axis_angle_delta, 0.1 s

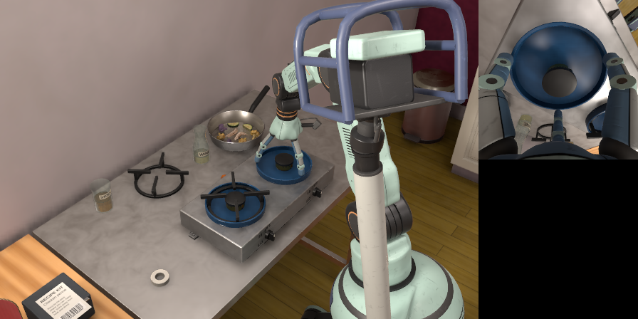R 299 -247 106, -1 2 -100, 2 100 2, 142, tips 0 -83 147, 71 41 147, -71 41 147. Base. Camera -163 1000 1137, 35 -71 -62, -90 -44 -1

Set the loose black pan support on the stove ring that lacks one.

position: 0.0 0.0 0.3; thumb: 0.0 0.0 0.0; index: 0.0 0.0 0.0; middle: 0.0 0.0 0.0
